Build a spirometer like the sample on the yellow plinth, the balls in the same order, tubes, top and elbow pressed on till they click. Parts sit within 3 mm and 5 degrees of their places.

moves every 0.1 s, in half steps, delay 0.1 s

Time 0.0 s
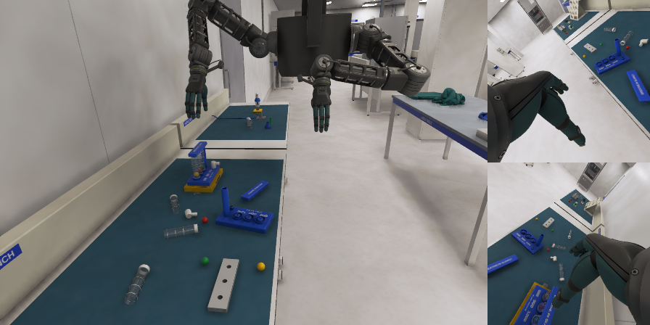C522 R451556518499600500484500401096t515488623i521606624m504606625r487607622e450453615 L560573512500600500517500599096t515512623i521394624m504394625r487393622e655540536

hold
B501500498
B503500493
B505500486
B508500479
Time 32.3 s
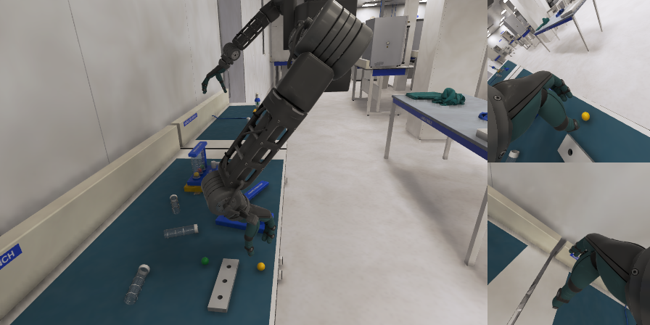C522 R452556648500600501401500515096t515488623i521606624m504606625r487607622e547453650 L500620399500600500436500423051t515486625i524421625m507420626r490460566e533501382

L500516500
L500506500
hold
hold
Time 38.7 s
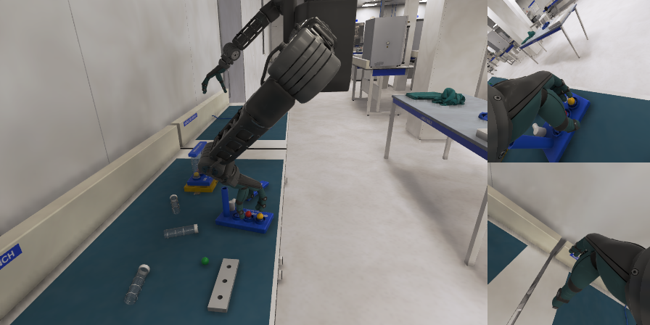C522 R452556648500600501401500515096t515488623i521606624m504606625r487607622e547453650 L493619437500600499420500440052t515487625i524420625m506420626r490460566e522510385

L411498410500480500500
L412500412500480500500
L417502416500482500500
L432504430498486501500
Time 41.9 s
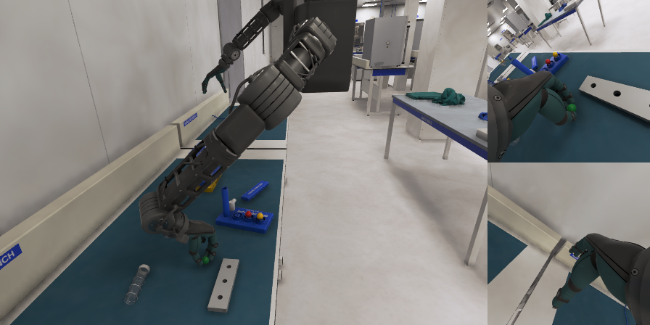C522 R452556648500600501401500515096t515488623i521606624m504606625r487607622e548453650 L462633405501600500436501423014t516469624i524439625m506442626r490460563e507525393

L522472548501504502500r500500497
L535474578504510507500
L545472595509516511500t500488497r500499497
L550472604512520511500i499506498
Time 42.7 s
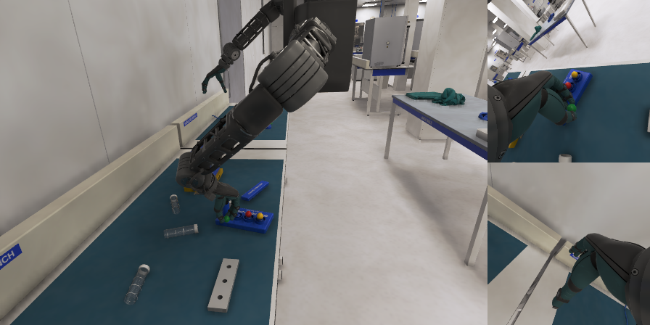C522 R452556648500600501401500515096t515488623i521606624m504606625r487607622e548453650 L477621439491599511422500437013t516469624i524440625m506443626r490458557e517515387

L525488558508510504500m500507497r500499499
L521492546507506503500
L518498538504504502500
L513510523
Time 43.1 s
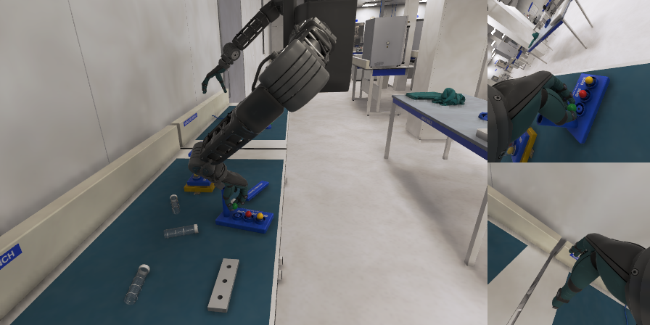C522 R452556648500600501401500515096t515488623i521606624m504606625r487607622e548453650 L483619451488598517418500442012t516469624i524440626m506443626r490457556e518515386

L504518509
L501514502
hold
hold
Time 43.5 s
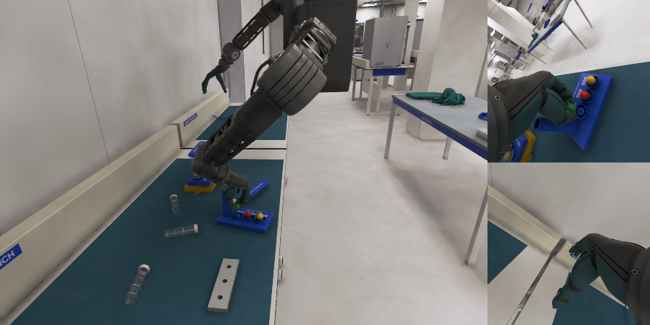C522 R452556648500600501401500515096t515488623i521606624m504606625r487607622e548453650 L484622453488598517418500443012t516469624i524440626m506443626r490457556e517516387

hold
L497508499e491500504
L497518499t500485496i498508497
L498520501
L501518502
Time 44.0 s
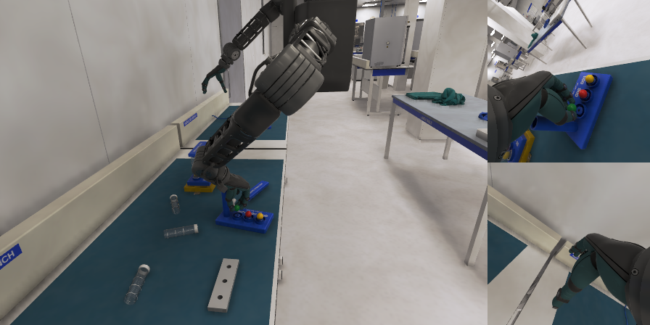C522 R452556648500600501401500515096t515488623i521606624m504606625r487607622e547453650 L483623453488598517418500443012t516469624i524440626m506443626r490457556e515517388

L500516500
L500512500
L500508500
hold
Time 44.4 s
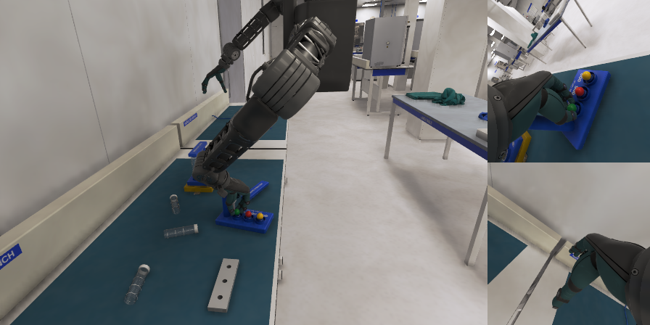C522 R452556648500600501401500515096t515488623i521606624m504606625r487607622e547453650 L484627453488598518418500443012t516469625i524440625m506443626r490457556e514519388

hold
hold
Lt500492498i499504499m500503499
Lt500499500i500500501m500501500
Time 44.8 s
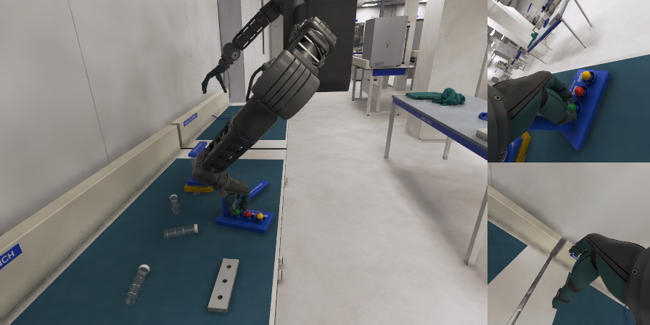C522 R452556648500600501401500515096t515488623i521606624m504606625r487607622e547453650 L483627453488598518418500443012t515469625i524440625m506443626r490457556e514519389

Lt500502500i500498500m500498500
Lt500504500i500496500m500496500
Lt500508499i500492499m500488499r500501502
Li500491499m500488499r500501505
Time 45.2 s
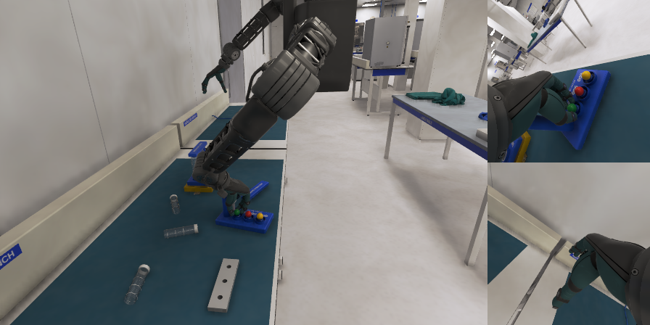C522 R452556648500600501401500515096t515488623i521606624m504606625r487607622e547453650 L483627453488598517418500443017t515471625i524437626m505441626r490457556e514519389

Lt500502500i500495500m501493500r500501505
Li500499500m501499500r500501506
L500492500i500502500r500501505
L500478500r500501504
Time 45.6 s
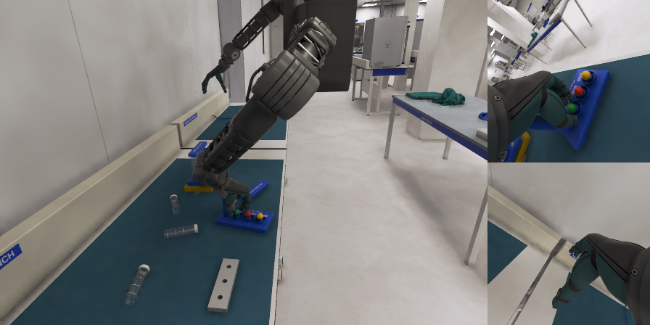C522 R452556648500600501401500515096t515488623i521606624m504606625r487607622e547453650 L483627453488598517418500443031t515476625i524430625m506430625r490459562e514519389

L499456498i500501500
L501430497
L502414499r500500501
L503410501
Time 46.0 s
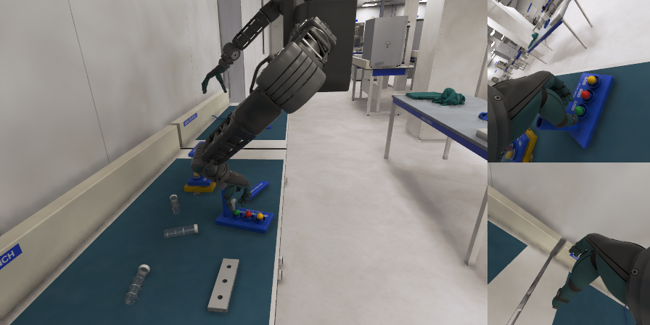C522 R452556648500600501401500515096t515488623i521606624m504606625r487607622e547453650 L483618453487598517418500442029t515476625i524431625m506431625r490460565e517514386

L501418502
L500436500
L500452500
L500464500
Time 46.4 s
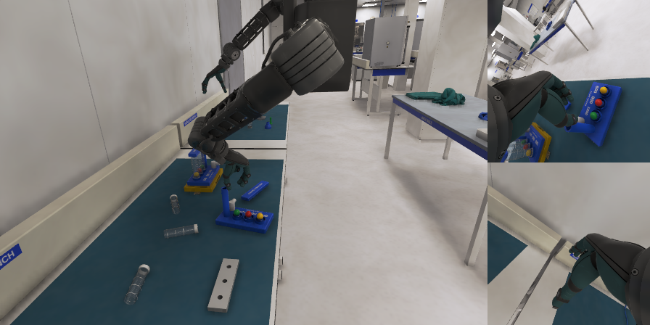C522 R452556648500600501401500515096t515488623i521606624m504606625r487607622e547453650 L484601453487598517418500442029t515476625i524431625m506431625r490460566e523506384

L500476500
hold
hold
hold
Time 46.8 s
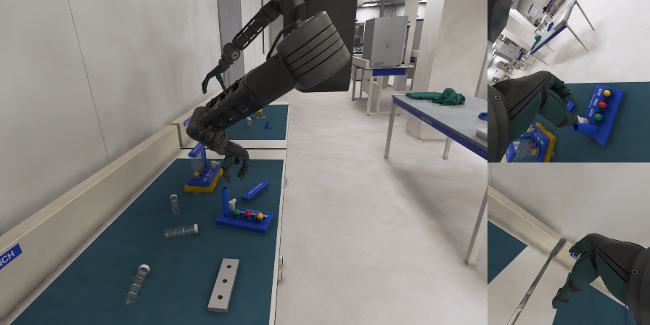C522 R452556648500600501401500515096t515488623i521606624m504606625r487607622e547453650 L484596453488598517418500442029t515476625i524431625m506431625r490460566e525504383

B500500505
B500499518
L500500500 B500499537
B500499552
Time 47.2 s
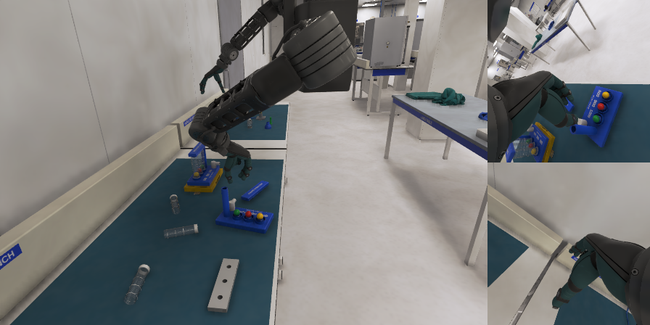C522 R447556644500600501401500511096t515488623i521606624m504606625r487607622e545453650 L486596451487598517420500440029t515476625i524431625m506431625r490460566e528504383

B500499559
B500499558
B500499549
B500499533
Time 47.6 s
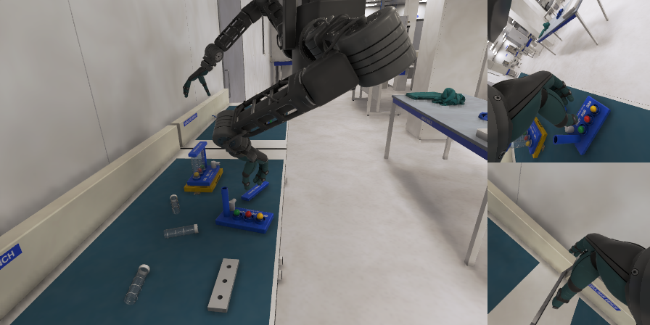C522 R429556624500600501400500495096t515488623i521606624m504606625r487607622e525453646 L499596440484598515431500427029t515476625i524431625m506431625r490460566e551504380

hold
hold
hold
hold
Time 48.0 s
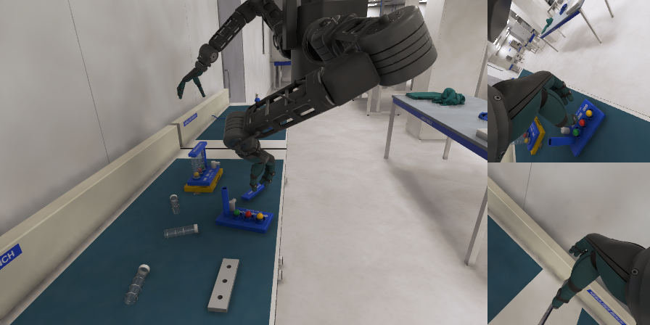C522 R425556619500600501400500491096t515488623i521606624m504606625r487607622e518453644 L502596438484598514434500425029t515476625i524431625m506431625r490460566e559504380

hold
L491498494t500507500i500493500m500493500
L481498486500498500500t500514500i500486500m500486500
L462504472499490498500
L446512462498478497500
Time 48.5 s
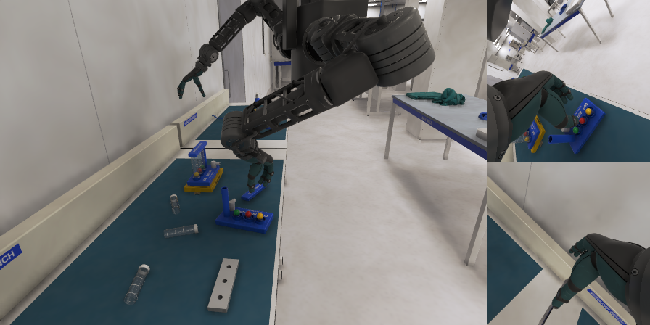C522 R425556619500600501400500491096t515488623i521606624m504606625r487607622e518453644 L500596436484598514434500424043t515482625i524424625m506424625r490460566e558505380

L430518453497458495500
L424520447496440491500
L424522447495432489500
L425520449497432488500
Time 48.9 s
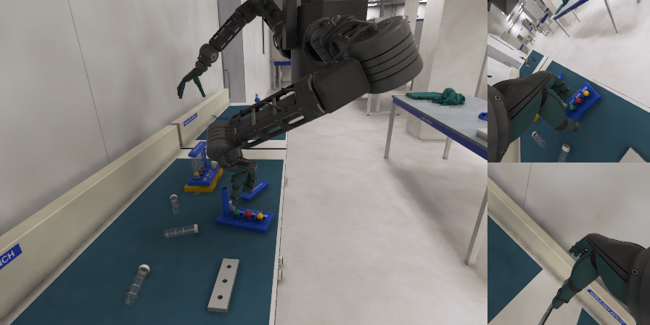C522 R425556619500600501400500491096t515488623i521606624m504606625r487607622e518453644 L487599427485599507458501409057t515489625i524417625m506417625r490460566e554508380

L425520449498432489500
L426520446501432490500
L426520446501432490500
L424520447502432489500
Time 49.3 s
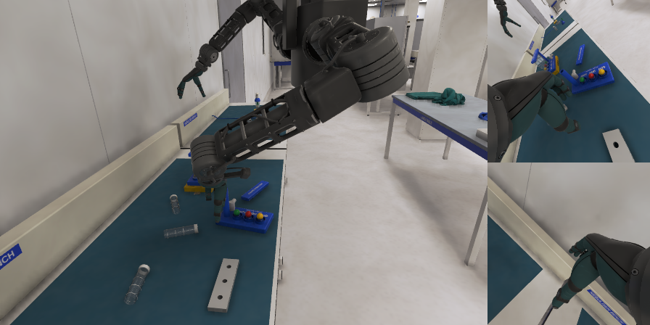C522 R425556619500600501400500491096t515488623i521606624m504606625r487607622e518453644 L471604416493600500507501400057t515489625i524417625m506417625r490460566e550512380

L424520447505432489500
L426520446506432491500
L427520445506432491500e468516510
L426520446506432491500e462516511
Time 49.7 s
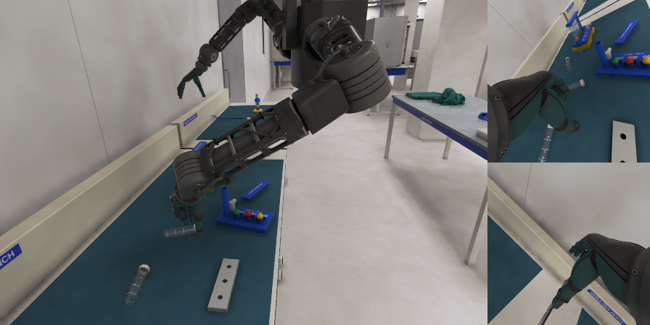C522 R425556619500600501400500491096t515488623i521606624m504606625r487607622e518453644 L456608404501600502554501416057t515489625i524417625m506417625r490460566e544517382

L426520446507432493500e463518513
L428522447508432494500e464520515
L430522446509432496500e461520517
L430522446511434498500e456520520
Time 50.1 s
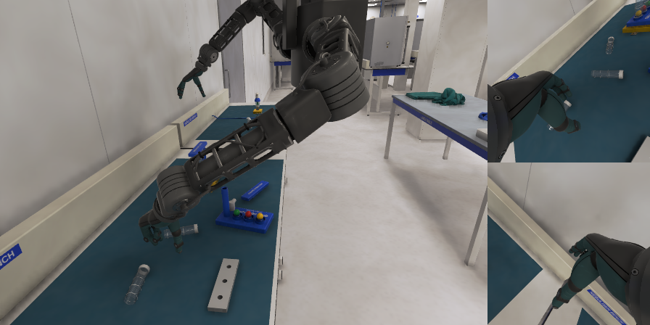C522 R425556619500600501400500491096t515488623i521606624m504606625r487607622e518453644 L441613393505599509588500452057t515489625i524417625m506417625r490460566e535521385

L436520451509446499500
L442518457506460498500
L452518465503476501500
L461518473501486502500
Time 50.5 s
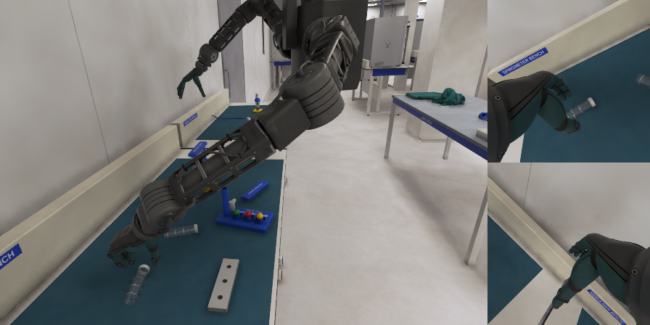C522 R425556619500600501400500491096t515488623i521606624m504606625r487607622e518453644 L427617383502598517600500490057t515489625i524417625m506417625r490460566e525525390

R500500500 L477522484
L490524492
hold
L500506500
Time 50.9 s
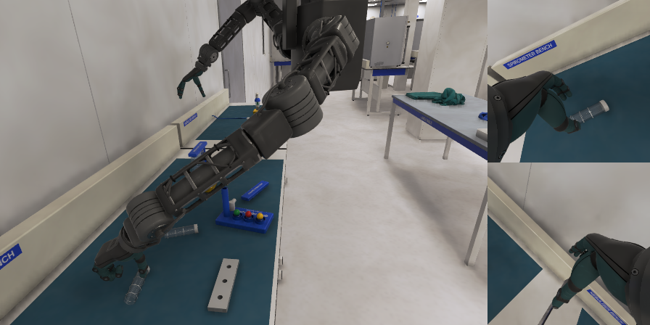C522 R425556619500600501400500491096t515488623i521606624m504606625r487607622e518453644 L421621379500598518600501496057t515489625i524417625m506417625r490460566e518531396

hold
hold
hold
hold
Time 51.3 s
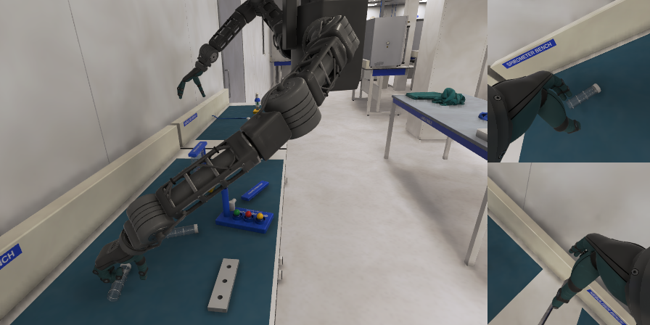C522 R425556619500600501400500491096t515488623i521606624m504606625r487607622e518453644 L421622379500598518600501496057t515489625i524417625m506417625r490460566e518532396

hold
L500490500
L500480500
L500474500
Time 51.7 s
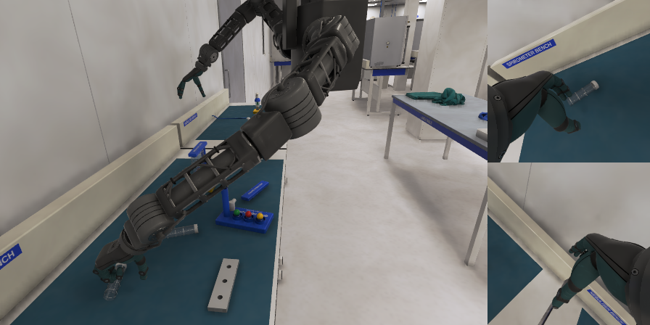C522 R425556619500600501400500491096t515488623i521606624m504606625r487607622e518453644 L421622379500598518600501496057t515489625i524417625m506417625r490460566e518531396

L502478499
L500486500
hold
hold
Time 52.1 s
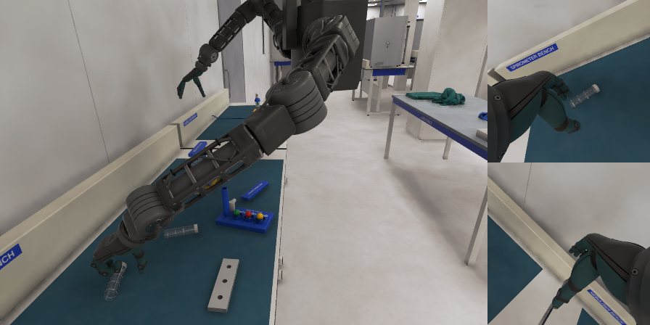C522 R425556619500600500400500491096t515488623i521606624m504606625r487607622e518453644 L421617379500598518600501496057t515489625i524417625m506417625r490460566e520528393

hold
L502500499 B499500495
B499500482
B500499464
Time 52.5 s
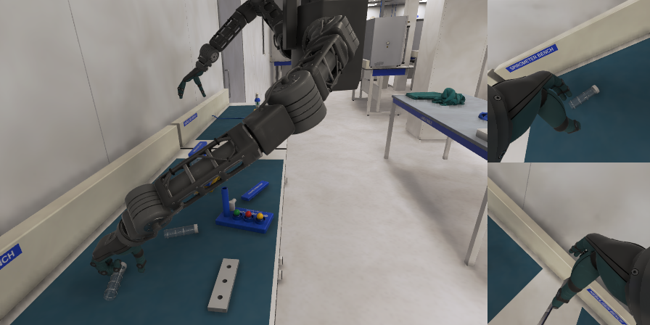C522 R426556620500600500400500492096t515488623i521606624m504606625r487607622e518453644 L421617380500598518600501495057t515489625i524417625m506417625r490460566e520528394

B500499448
B500500440
B500500439
B500500447
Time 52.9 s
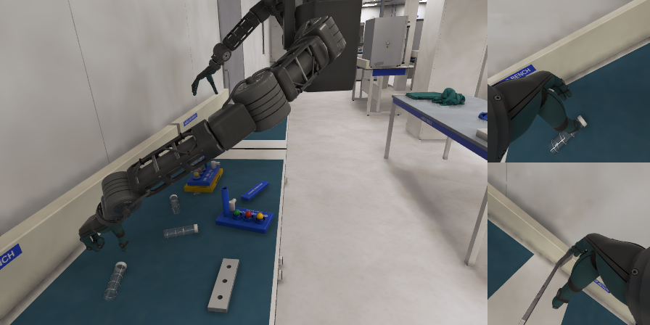C522 R443556640500600501400500507096t515488623i521606624m504606625r487607622e535453649 L401617404503598518598501480057t515489625i524417625m506417625r490460566e503528400

B500499461
B500500480
L501500497
hold
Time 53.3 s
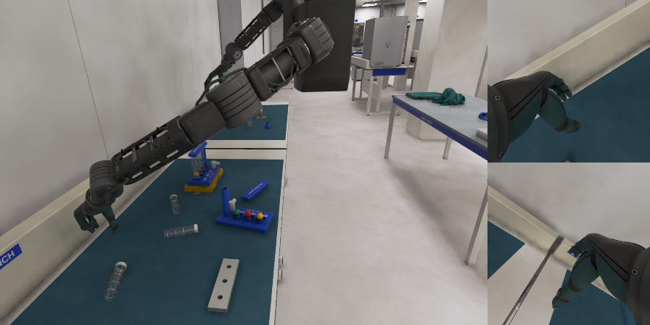C522 R454556651499600501401499517096t515488623i521606624m504606625r487607622e550453652 L389617421505598517596501471057t515489625i524417625m506417625r490460566e489528409

hold
hold
hold
hold
L504496492
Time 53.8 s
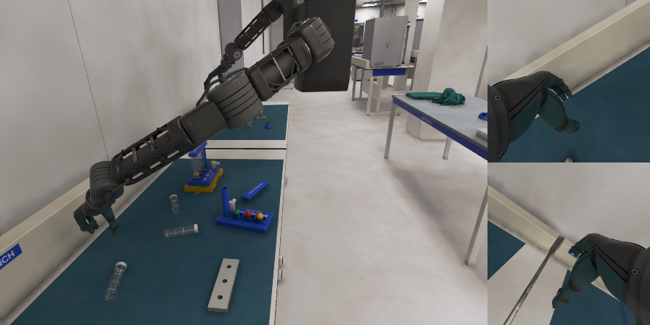C522 R454556651500600501401500516096t515488623i521606624m504606625r487607622e550453652 L390617419504598517596501471057t515489625i524417625m506417625r490460566e489528408

L509494482500498500500
L517496464500494500500
L524502450500488500500
L535506426499478498500
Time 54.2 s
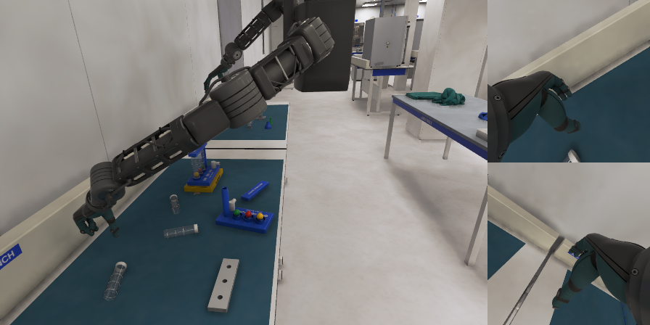C522 R454556651500600501401500516096t515488623i521606624m504606625r487607622e550453652 L392617414504598517597501474057t515489625i524417625m506417625r490460566e491527406

L544508408499470498500
L548508403499468498500
L544508411499470498500
L534508429500474500500
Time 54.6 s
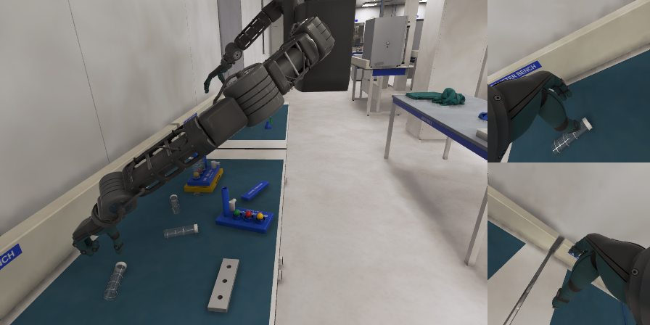C522 R454556651500600501401500516096t515488623i521606624m504606625r487607622e550453652 L401618396501599517600500495057t515489625i524417625m506417625r490460566e499525399

L527508443500480500500
L522510457499488498500
L516510463499492498500
L510518479
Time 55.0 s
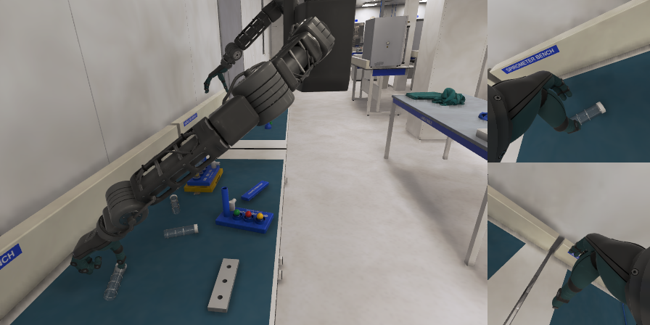C522 R454556651500600501401500516096t515488623i521606624m504606625r487607622e550453652 L407620384500599516600499507057t515489625i524417625m506417625r490460566e504523396

L504520492
L501516502
hold
hold
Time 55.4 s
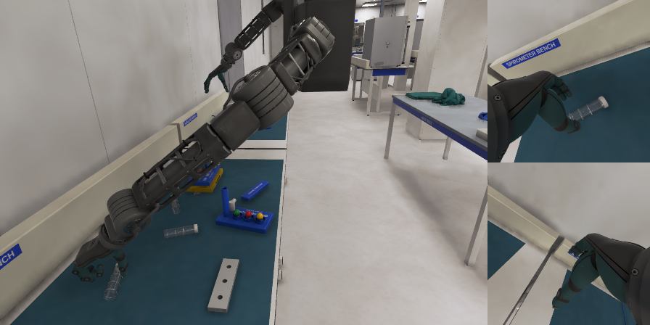C522 R454556651500600501401500516096t515488623i521606624m504606625r487607622e550453652 L408623383500599517600499508057t515489625i524417625m506417625r490460566e504526397

hold
Lt500494500i500505500m500505500
hold
Lt500498500i500501500m499500500
Lt500494499i500502500m500502500r500500499
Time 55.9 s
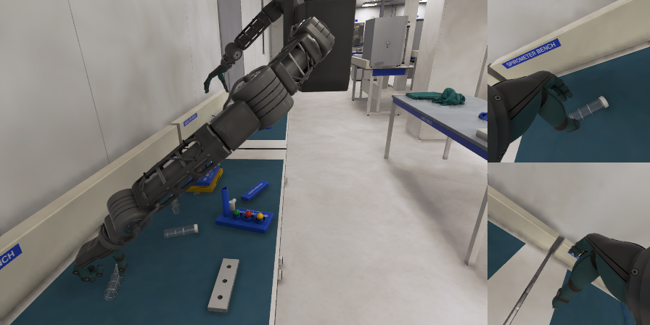C522 R454556651500600501401500516096t515488623i521606624m504606625r487607622e550453652 L408623382500599516600499508049t515485625i524421625m506421625r490460566e503526397

L500502500t499500500i500500501m500501500r500501500
L498510501t500495499i500503500m500503499r500500499e492502506
L498520501500498500500t500501500i500501500m500501500r500500501
L498530501501496502500
L503536501500496500500
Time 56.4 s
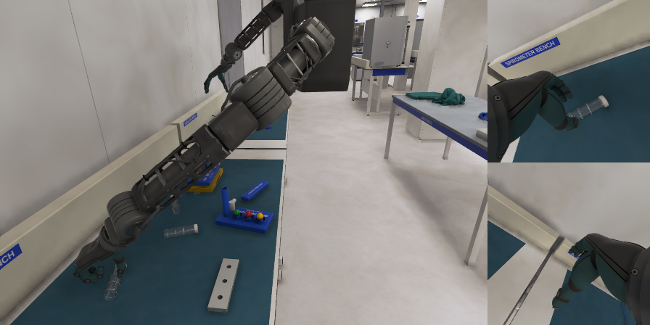C522 R454556651500600501401500516096t515488623i521606624m504606625r487607622e550453652 L407625383500599516600499509043t515481624i524423625m506423625r490460566e502527398

L501534502
L497526499
L497522499
L502518499
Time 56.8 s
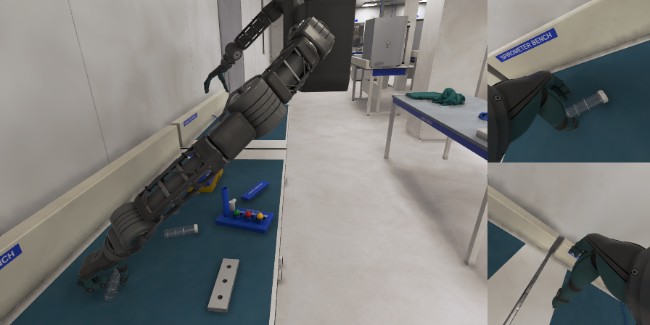C522 R454556651500600501401500516096t515488623i521606624m504606625r487607622e550453652 L407632383499599517599499511045t515483624i524423625m506423625r490460567e500532401

hold
L500502500
hold
hold
